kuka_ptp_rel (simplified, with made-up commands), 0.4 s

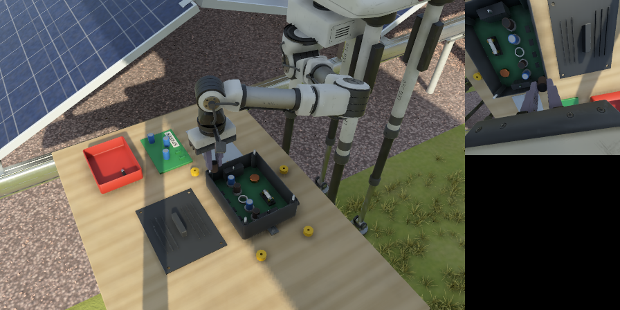R joints -77 106 78 96 73 100 69, 691 222 132, 0 0 -100, 100 -3 0, 18. Torso joints 558. Base. Camera 1036 902 914, -36 -61 -70, -86 51 0

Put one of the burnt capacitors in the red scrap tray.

PTP_REL {A1 14.56, A2 1.39, A3 3.26, A4 -7.70, A5 0.06, A6 -0.68, A7 -6.90}
GRIP(9.6)
